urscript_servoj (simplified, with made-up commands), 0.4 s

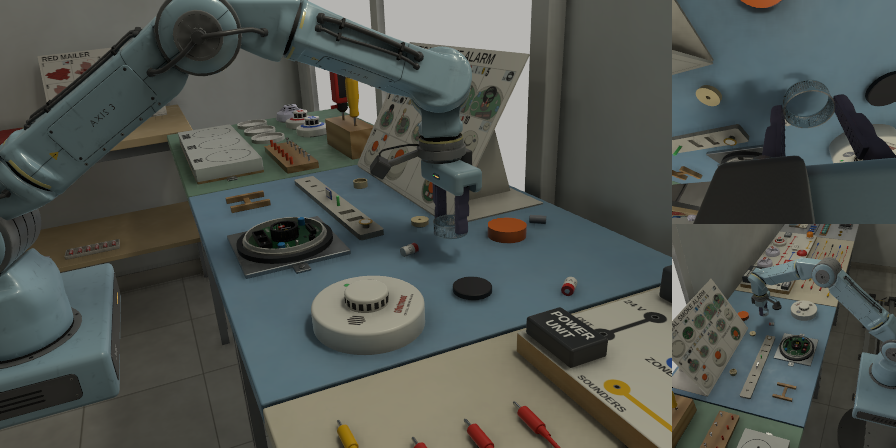R joints 17 51 9 65 -30 76 -28, 693 -134 60, 0 0 -100, -1 -100 0, 49. Torso joints 439. Base. Camera 302 -836 384, 28 88 -38, 94 -33 -9
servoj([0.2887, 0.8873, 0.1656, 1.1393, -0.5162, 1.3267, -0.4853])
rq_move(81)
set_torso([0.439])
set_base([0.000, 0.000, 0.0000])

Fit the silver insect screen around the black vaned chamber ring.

servoj([0.2702, 0.6639, 0.2156, 1.5405, -0.4681, 1.1207, -0.3007])
rq_move(94)
